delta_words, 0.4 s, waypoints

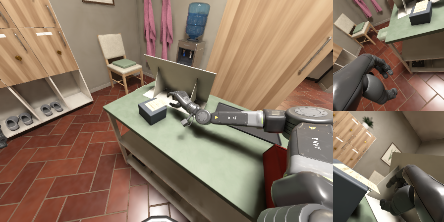R 48 374 521, -53 57 62, -38 -82 43, 18, tips 15 24 124, 15 70 125, 6 44 74, -10 40 66, -21 39 60. L -392 265 124, 10 99 -1, -10 0 -99, 31, tips 15 -24 124, 23 -70 125, 6 -70 125, -10 -40 66, -21 -39 60. Base. Head -25 32. Camera 458, 5 66 75, 100 -8 0

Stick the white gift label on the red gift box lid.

R left 7 down 2 near 7 close 7t500505500i499496500m500499501r500500500l500500500 L right 0 close 1t500500500i500500500m500501500r500500500l500500500 B500500500 E501500
